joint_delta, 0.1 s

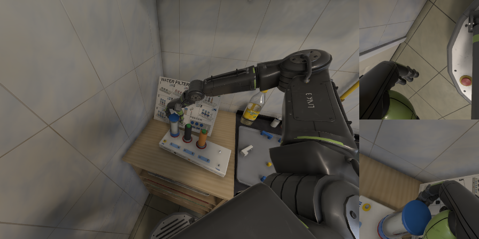R joints 115 50 -131 105 81 -33 30, 522 -206 997, -1 -2 -100, 87 50 -1, 60, tips 14 9 125, 24 84 125, 7 84 126, -10 41 65, -22 40 59. L joints 23 28 -122 58 59 -36 102, 28 257 487, -76 -24 -61, -39 -59 71, 96, tips 15 12 123, 21 -106 124, 4 -106 125, -13 -107 122, -28 -104 102. Torso joints 474. Base. Head -25 45. Camera 96 -34 1445, 64 -30 -71, -42 -91 0

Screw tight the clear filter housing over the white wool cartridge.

R428528596449674472178499t500500500i500500500m500499500r500499500l500500500 L501501500503498499502500 B500500500 E501500
